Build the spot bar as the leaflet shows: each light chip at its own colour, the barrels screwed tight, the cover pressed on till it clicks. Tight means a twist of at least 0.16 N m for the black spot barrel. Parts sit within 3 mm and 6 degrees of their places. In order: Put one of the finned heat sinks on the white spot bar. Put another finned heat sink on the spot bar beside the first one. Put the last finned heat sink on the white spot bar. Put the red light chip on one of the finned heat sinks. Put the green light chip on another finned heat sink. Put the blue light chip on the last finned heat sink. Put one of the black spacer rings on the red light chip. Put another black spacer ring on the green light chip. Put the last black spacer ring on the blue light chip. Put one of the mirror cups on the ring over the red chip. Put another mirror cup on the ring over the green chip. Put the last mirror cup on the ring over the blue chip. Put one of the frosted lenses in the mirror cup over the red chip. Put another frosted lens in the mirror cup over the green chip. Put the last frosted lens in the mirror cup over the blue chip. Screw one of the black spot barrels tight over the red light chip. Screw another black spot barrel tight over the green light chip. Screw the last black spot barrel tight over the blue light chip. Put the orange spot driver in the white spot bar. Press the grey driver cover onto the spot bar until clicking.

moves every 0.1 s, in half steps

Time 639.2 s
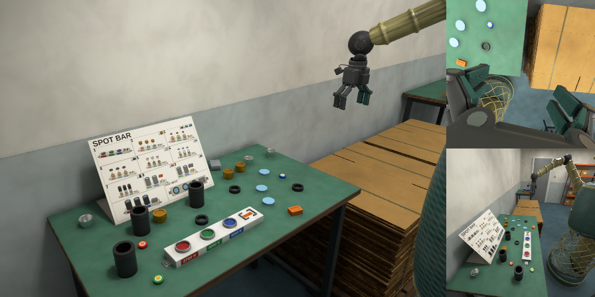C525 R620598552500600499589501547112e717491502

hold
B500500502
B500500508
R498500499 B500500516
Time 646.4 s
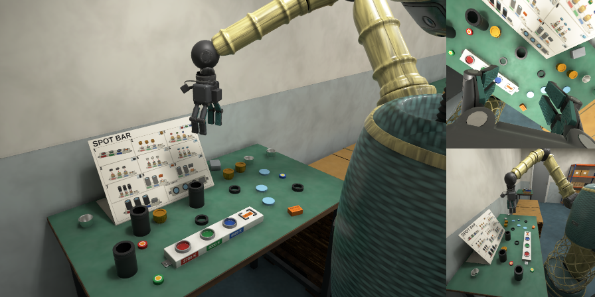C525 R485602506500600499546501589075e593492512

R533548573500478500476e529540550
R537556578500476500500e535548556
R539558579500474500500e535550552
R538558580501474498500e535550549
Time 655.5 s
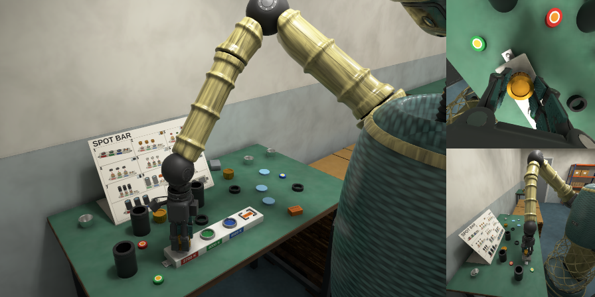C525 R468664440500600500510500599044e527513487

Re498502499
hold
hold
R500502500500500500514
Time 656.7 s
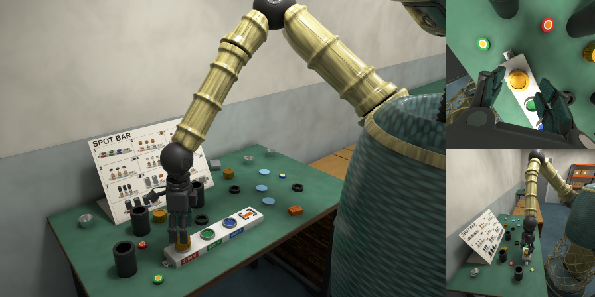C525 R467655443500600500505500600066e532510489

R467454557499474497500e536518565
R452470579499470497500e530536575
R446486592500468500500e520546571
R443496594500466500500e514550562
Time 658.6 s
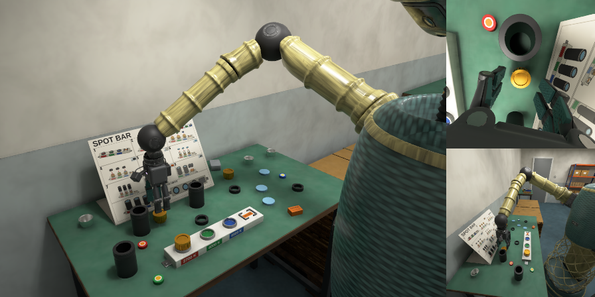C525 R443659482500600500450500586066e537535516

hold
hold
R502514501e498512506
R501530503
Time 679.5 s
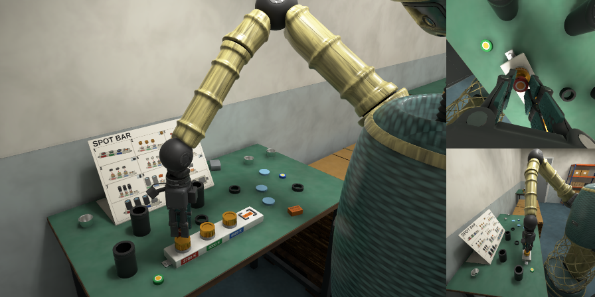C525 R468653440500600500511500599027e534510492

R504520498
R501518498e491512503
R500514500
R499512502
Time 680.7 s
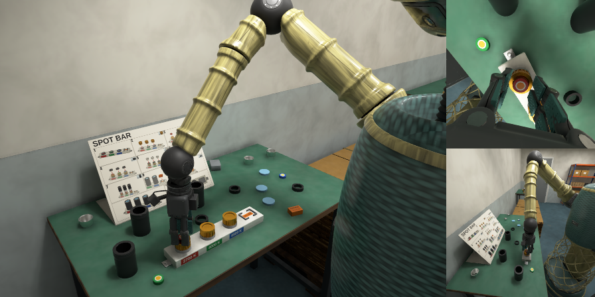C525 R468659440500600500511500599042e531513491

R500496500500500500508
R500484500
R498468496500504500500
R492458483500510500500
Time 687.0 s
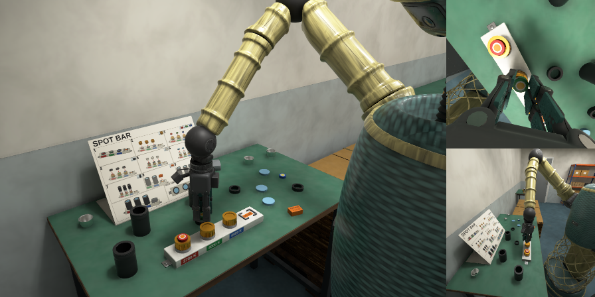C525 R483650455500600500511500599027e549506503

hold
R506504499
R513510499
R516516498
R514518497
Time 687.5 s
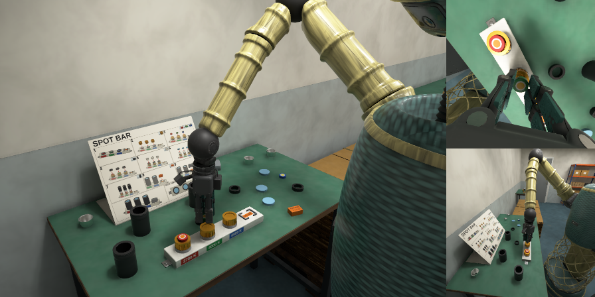C525 R485652455500600500511500599027e549505502

R508520498
R503520499
R500518500
R500516500
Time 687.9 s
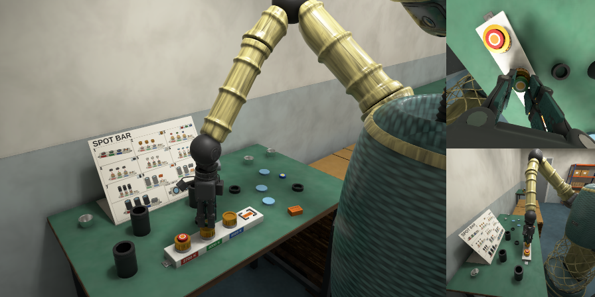C525 R486657454500600500511500599027e546507501

R500514500
R500512500
hold
hold
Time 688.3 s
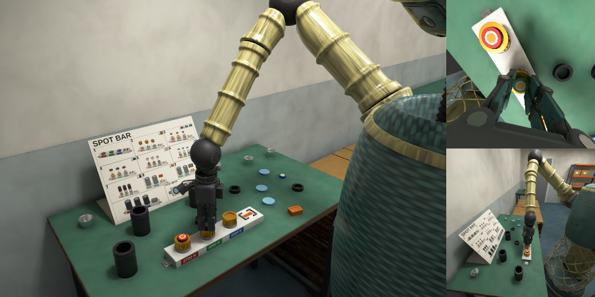C525 R486659455500600500511500599027e544507500

R499500497500498500515
hold
hold
R500500500
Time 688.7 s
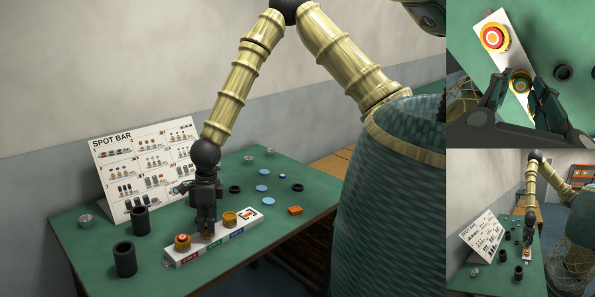C525 R486659454500600500510500599042e544508500

R500498500500502500508
R502482501e515496510
R504466505500506500500e529486514
R514458522500514500500e543478514
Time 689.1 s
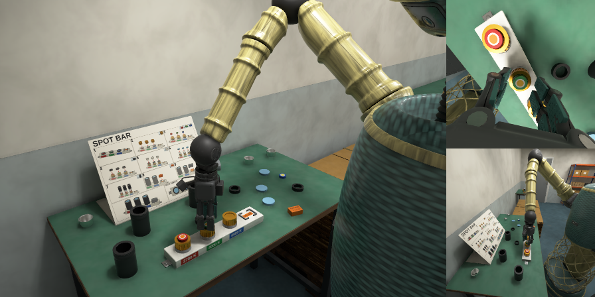C525 R486655455500600500513500599050e548506502

R528460538500522500500e559474520
R542468559500530500500e572474526
R555480577500534500500e577476529
R560490583501536498500e576482531
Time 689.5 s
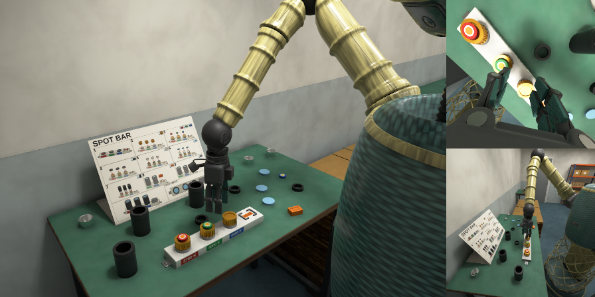C525 R495649467499600500533501594050e563500507

R559496585501536498500
R561502586501536498500
R561504586500536500500e568492524
R559506585501536498500e567496525
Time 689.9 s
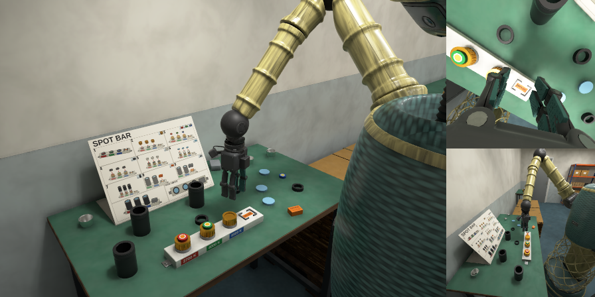C525 R508649486500600499558501582050e579498514

R561506586501536498500e563498520
R560506583503536499500e564496516
R562506584503536499500e562498515
R561506586501536498500e560500514
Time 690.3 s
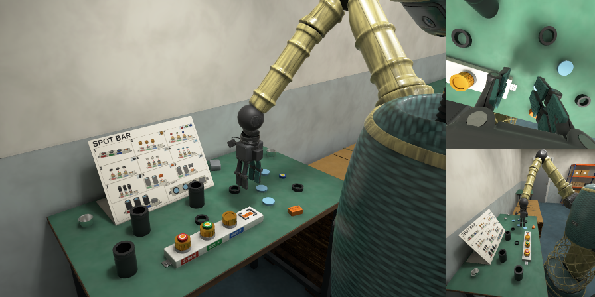C525 R522650504500600499578501562050e595498519

R561506586501538498500e559500513
R561506586501538498500e558502510
R561506586503536499500e555502508
R561506586503536499500e553504507
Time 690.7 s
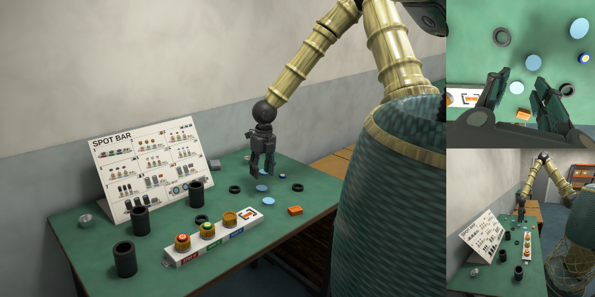C525 R535652523499600499593501538050e609499522

R561506586501536498500e549506506
R559508585501536498500e543508507
R561510586504536498500e539510509
R561516586504536498500
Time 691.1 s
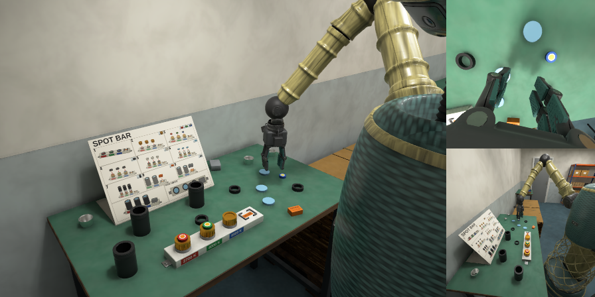C525 R549654542500600499599500511050e621502524

R557522581501536498500
R551530572501534498500e514520514
R541536558503530499500e505522518
R526534537503522499500e490516515
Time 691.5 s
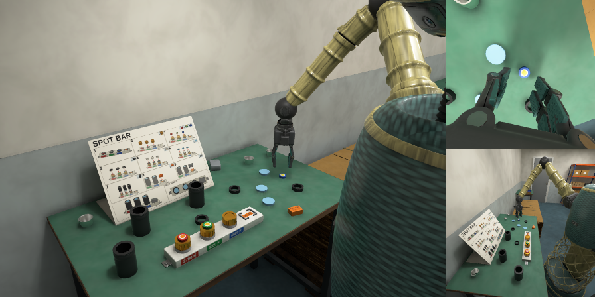C525 R560661557500600499599500485050e626507528

R511528517503512499500
R504516505501506498500
hold
hold
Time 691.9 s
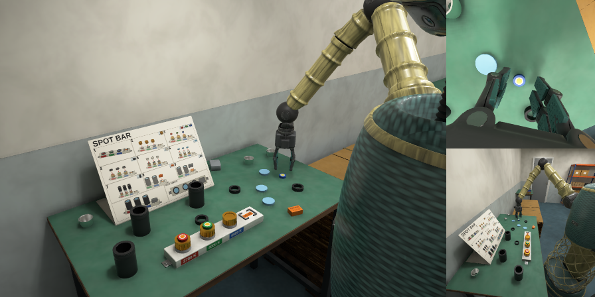C525 R562665559501600499598499479050e624509530

hold
hold
hold
R499498497
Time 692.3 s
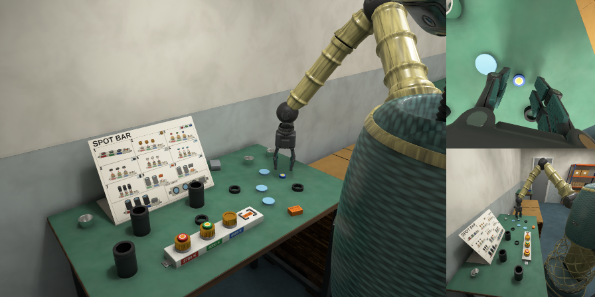C525 R562665559501600500598499479050e623508529

R498498496
hold
hold
hold
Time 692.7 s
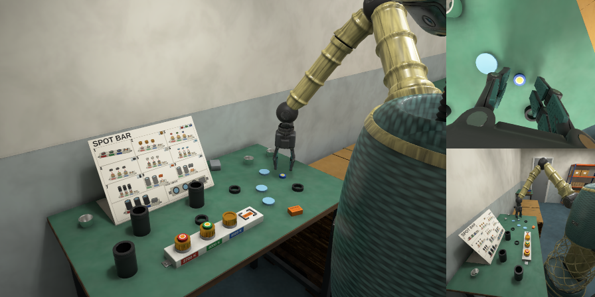C525 R561665559501600500598499479050e623508529

R499512494
R498526492
R497534493
R496534495
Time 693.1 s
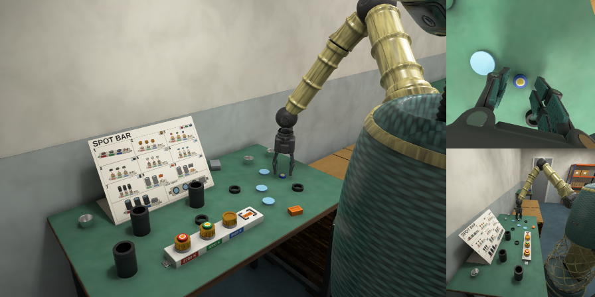C525 R561671558501600499598499479050e619510531

R498528496e485516512
R499520497502500501472
hold
hold
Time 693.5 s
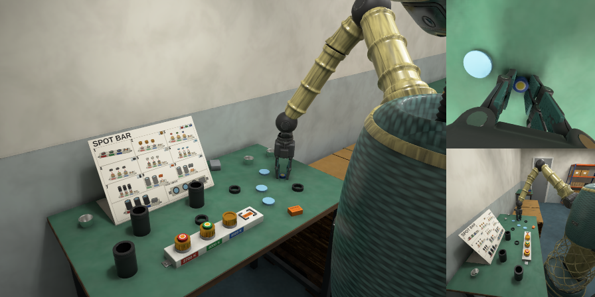C525 R561674558500600500598500479027e616513533

hold
R500496500
R499482497500498500500
R496464492500492500500
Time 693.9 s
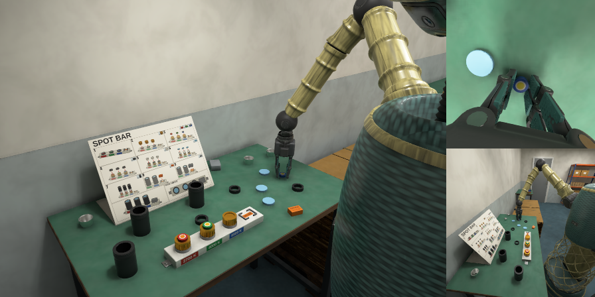C525 R561672557500600500598500481027e617512532

R483448475500480500500e528476480
R470442454500470500500e524472478
R459450439498464499500e504472479
R452460432498462499500e489478483
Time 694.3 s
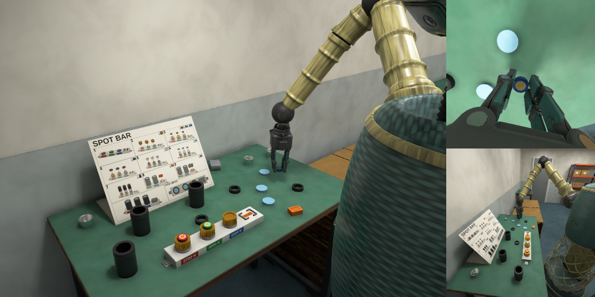C525 R555661549500600500600500501027e620505527

R448470427498462499500e483484486
R450474424500462500500e480486487
R450478424499462502500
R448480422497462501500
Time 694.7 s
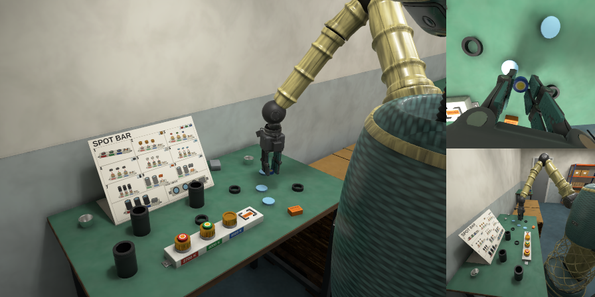C525 R544655532500600501595500530027e614501523

R447482421498462499500e467494492
R445484423500462500500e466496494
R447482424499462502500
R448482422497462501500
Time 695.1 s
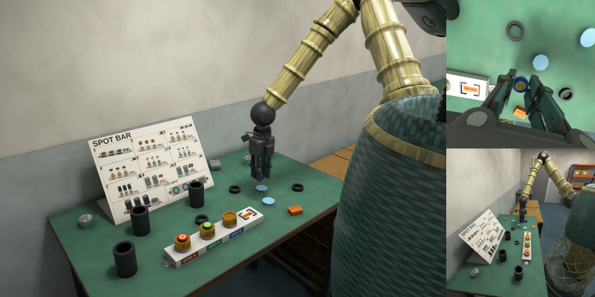C525 R532651516501600501583499556027e605499521

R447482421497462501500e461498493
R447482421499462502500e460500495
R448484422499462502500e457500493
R447484421497462501500e452502490
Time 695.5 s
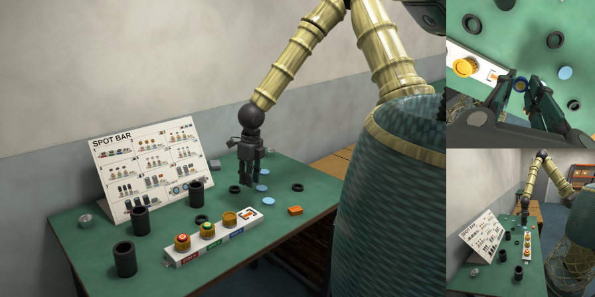C525 R519647496500600501559499580027e595498518

R448486422497462501500e450504488
R445486423499462502500e448504487
R447492421500462500500e440508486
R448498422498462499500
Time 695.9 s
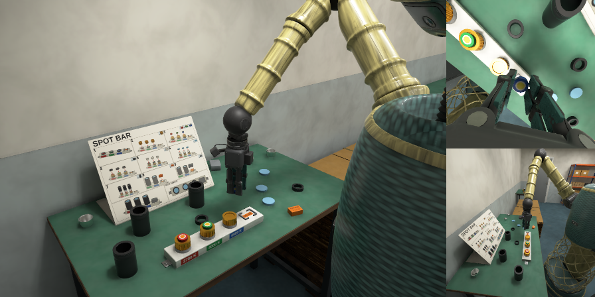C525 R508645479501600501533499594027e582498514

R453510430497464501500
R458520441499468502500
R474524463499478502500
R488524482499486502500e473518504
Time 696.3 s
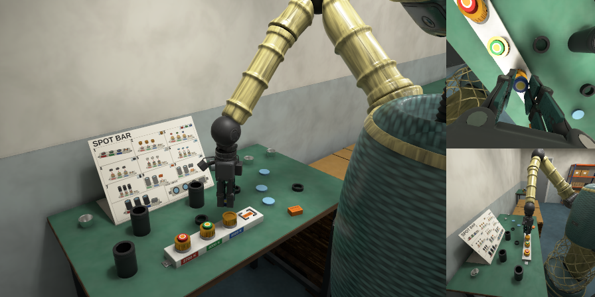C525 R500649469501600500513500599027e568500510

R497516493e489514509
R500506500500498500500e495506504
R500500500500498500500e500500500
hold
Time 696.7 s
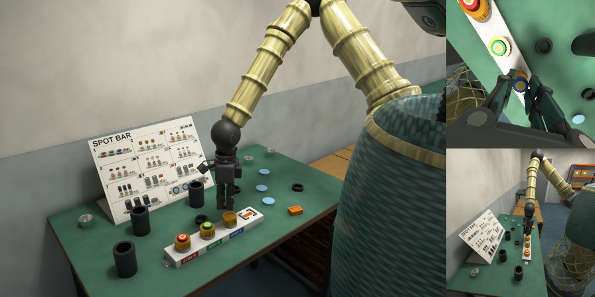C525 R500650468500600500510500599027e566502511

hold
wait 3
R500500500
hold
hold
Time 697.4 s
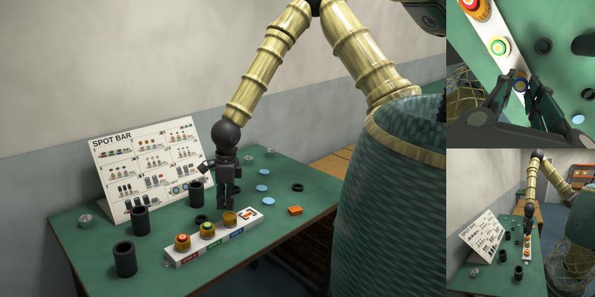C525 R500650468500600500510500599027e566502511

R508504498
R514510497
R516516498
R513518499
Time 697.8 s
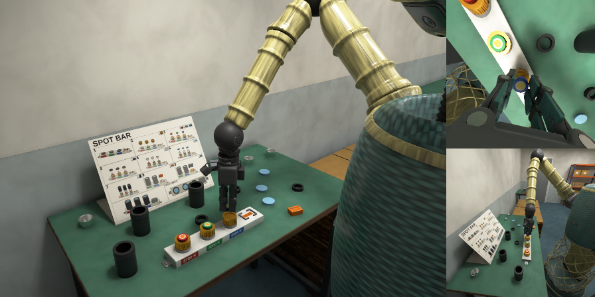C525 R502652468500600500510500599027e565502511

R508520498
R503520499
R500518500
R500516500
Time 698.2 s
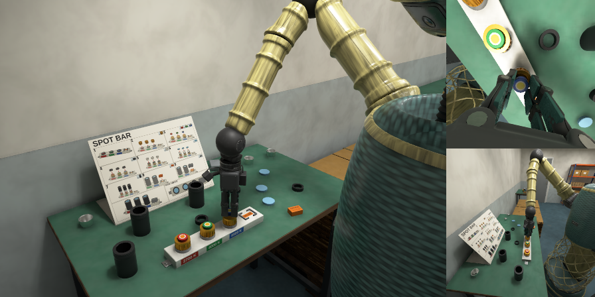C525 R503657468500600500510500599027e562503510

R500514500
R498510499
R498506499
hold
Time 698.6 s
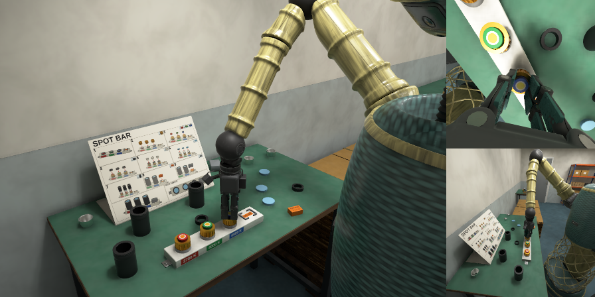C525 R503659468500600500510500599027e560504509

hold
R500500500500500500515
Re503506507
hold
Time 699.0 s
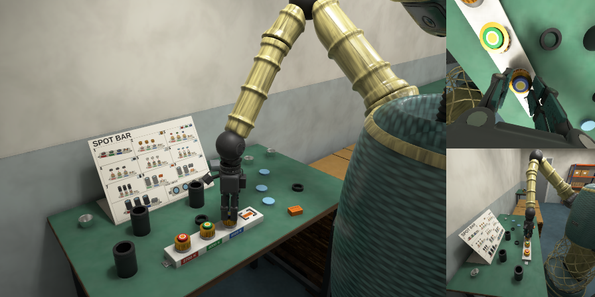C525 R503659468500600500510500599042e560505510

hold
R501490498500500500524
R500472500
R502460516
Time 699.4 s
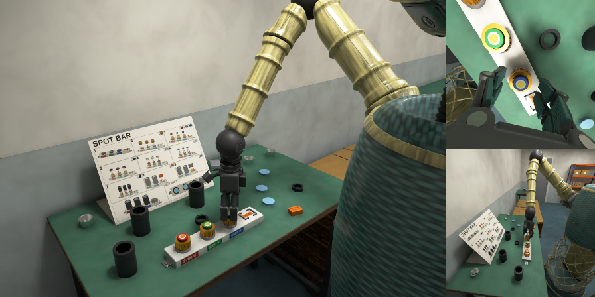C525 R503657468500600500510500599066e563503510

R504456541
R507466569e574506547
R509482592e576520555
R510496605e570528554
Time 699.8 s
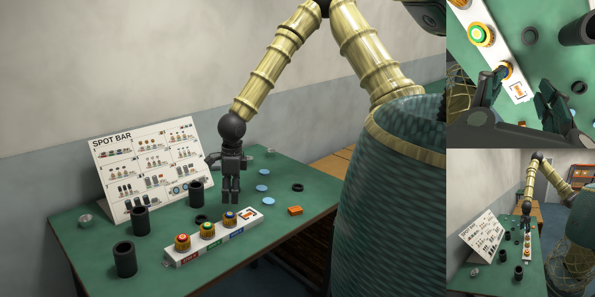C525 R504650479500600500510500599066e578504519

R510504608e562532548
R510508608e556532542
R509514606e548534539
R509520606e541536537
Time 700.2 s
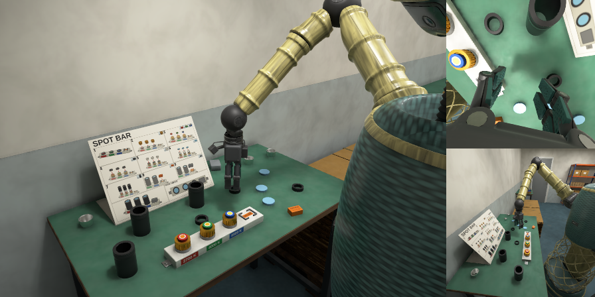C525 R507651506500600499510501599066e592512530

R510526605503502499500e536538533
R511534596e525540531
R507540579e509538525
R503542557
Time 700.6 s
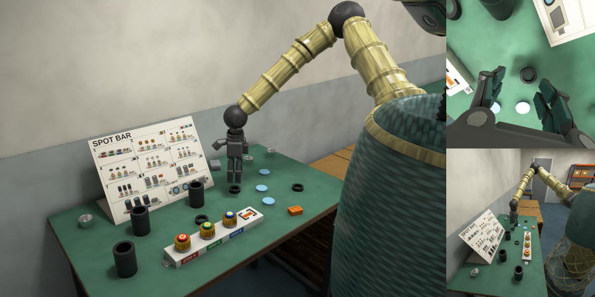C525 R509658527500600499511501599066e598521537

R502538530
R501524510
hold
R498500499
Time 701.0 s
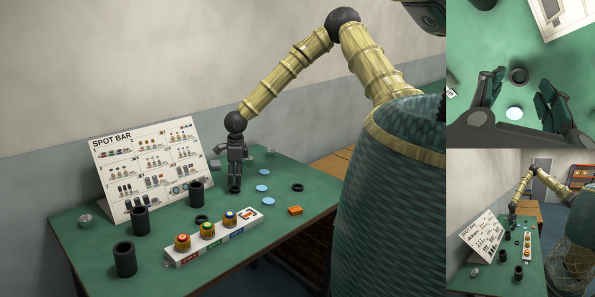C525 R509664531500600499511501599066e596524539

hold
hold
R499512497
R499526494
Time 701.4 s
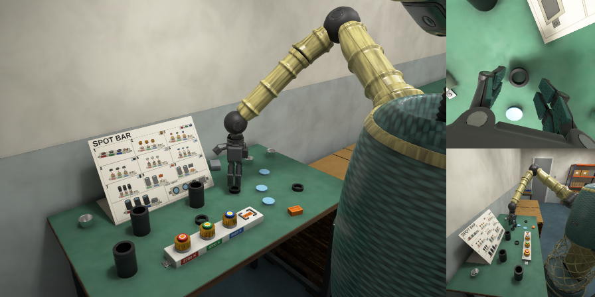C525 R509665531500600500511500599066e595525539

R499536494e479518506
R499538494e478522507
R499530497500498500500
R501520498
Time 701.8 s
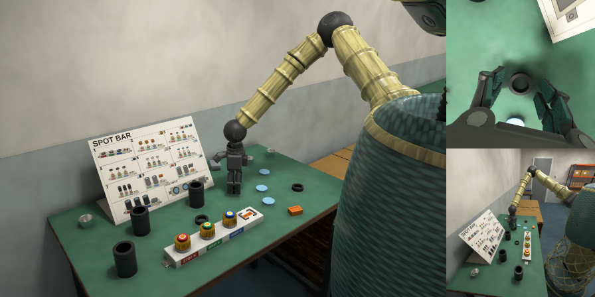C525 R509673530500600500510500599066e591528540

R501510498500500500500
hold
hold
R498498499500500500472
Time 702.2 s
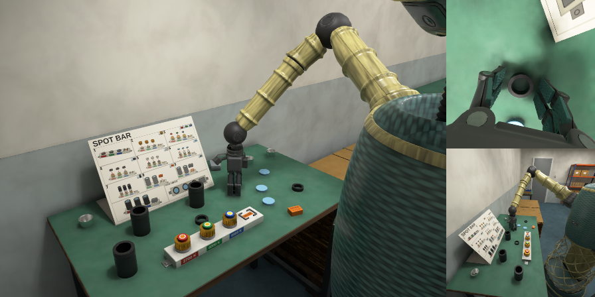C525 R509674530500600500510500599066e590529540

hold
hold
hold
hold
hold
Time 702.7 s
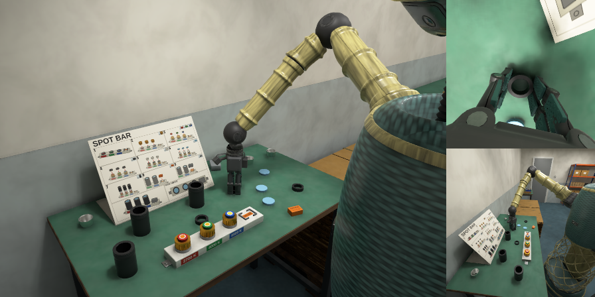C525 R509674530500600500510500599043e590529540

R501496498500500500494
R499482497
R497462493
R486446471e507472486
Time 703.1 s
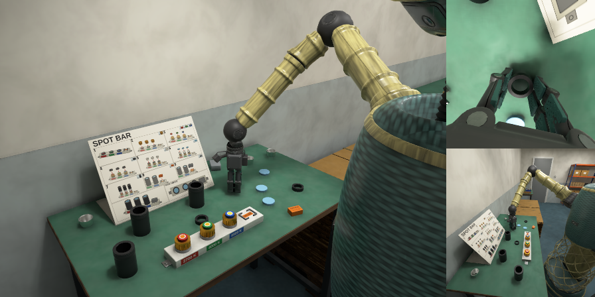C525 R509670530500600500510500599043e592526539

R473440446e493464478
R463446425e471460468
R458454412e457462464
R454462407e448466463
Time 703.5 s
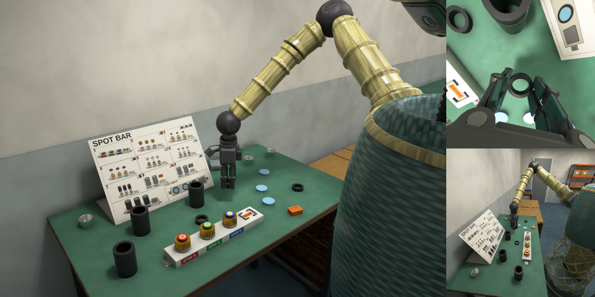C525 R501659515500600500510500599043e586518532

R455468408e446470462
R454472407e443474460
R452474403e439476457
R453476401e441478456
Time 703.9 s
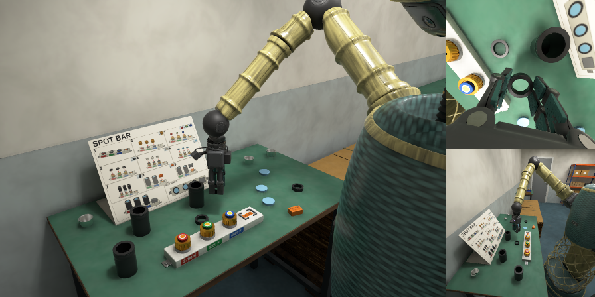C525 R491652494501600500510500599043e572511523

R454476402499500502500e442480454
R454476402e443482452
R453476404e444484451
R453478404e443488448
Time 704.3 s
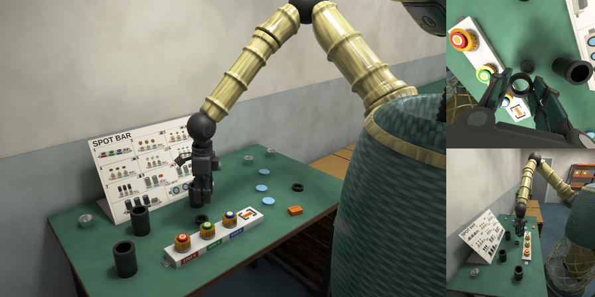C525 R481647473500600501510499599043e559507511

R453480404e443488445
R454484402e441492444
R455490405e441498444
R458504412e442504447
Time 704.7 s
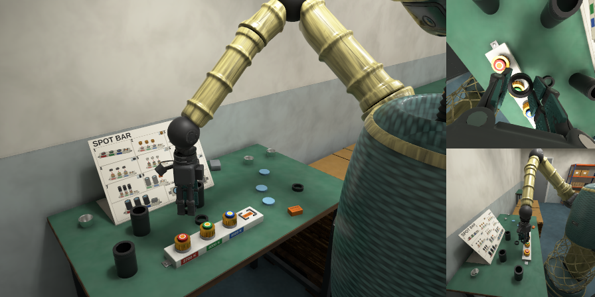C525 R471643452501600501510499599043e545505498

R464516428
R478522454
R488522478
R497516493
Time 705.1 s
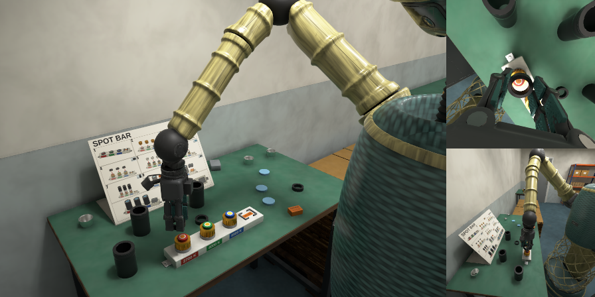C525 R465648441501600500510500599043e536507490

R500508500
R500502500
hold
hold
